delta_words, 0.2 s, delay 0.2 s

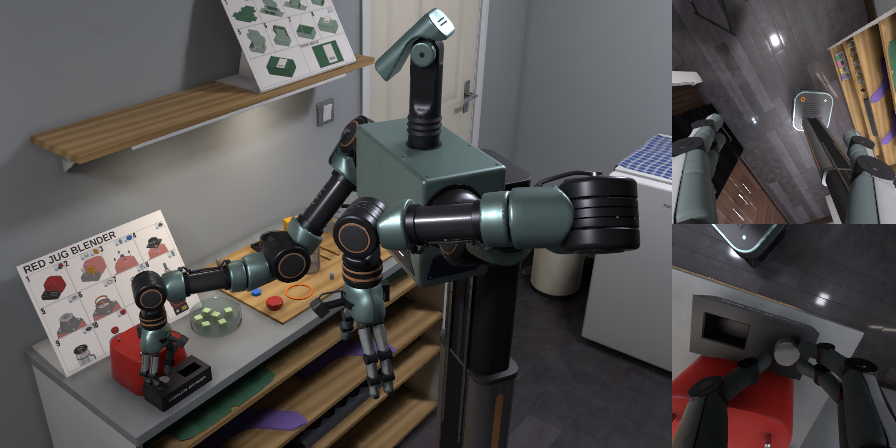R -425 1085 1330, 0 100 0, -33 0 -94, 28, tips 0 -23 144, 12 23 146, -12 21 146. L 30 712 908, 0 100 0, -35 0 94, 126, tips 0 75 145, 12 -74 147, -12 -74 147. Base. Camera 1158, -1 46 89, 100 2 0

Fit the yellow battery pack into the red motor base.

R up 2 open 9t500493501i500506501m500508501 L right 0 B500500500
